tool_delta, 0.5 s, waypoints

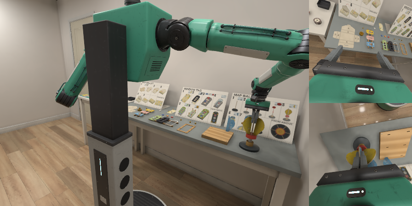R 576 312 816, 0 100 0, -80 0 60, 2. L -421 198 1340, 61 61 51, 72 -15 -68, 110. Base. Camera 500, 1 26 97, 100 -2 0

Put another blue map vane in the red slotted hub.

R500500510500500500498 L500500500 B500500500
